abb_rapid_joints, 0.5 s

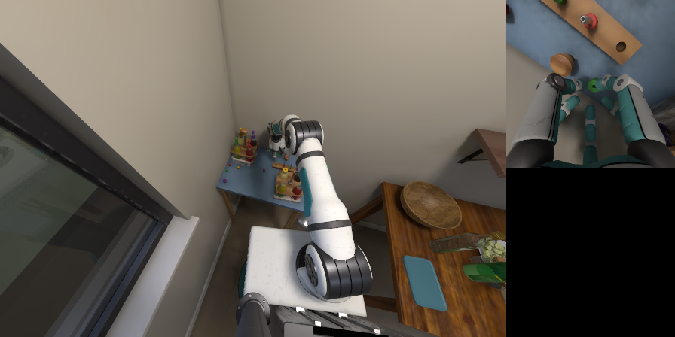R joints -13 71 63 -16 41 -36, 746 107 57, 14 -16 -98, 50 86 -7, 39, tips 0 -27 147, 25 -8 147, 16 22 147, -17 22 146, -26 -9 146. Torso joints 862. Base. Camera 15 196 945, 55 6 -83, 10 -99 0
MoveAbsJ [-12.6,71.0,63.0,-16.3,41.1,-35.7], vmax, fine, tool0;
g_MoveTo 38.7;
Set_thumb [0.0,-26.8,146.5];
Set_index [25.3,-8.0,146.6];
Set_middle [16.1,22.3,146.7];
Set_ring [-16.6,22.3,146.1];
Set_little [-25.8,-8.9,146.2];
Set_torso [861.8];
Set_base [0.0,0.0,0.0];

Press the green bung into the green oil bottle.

MoveAbsJ [-12.6,72.8,61.8,-16.5,40.3,-35.4], vmax, fine, tool0;
g_MoveTo 33.7;
Set_thumb [0.0,-24.8,145.5];
Set_index [22.3,-7.0,144.6];
Set_middle [14.1,19.3,144.7];
Set_ring [-14.6,20.3,145.1];
Set_little [-23.8,-8.0,145.2];
Set_base [0.0,0.1,0.0];
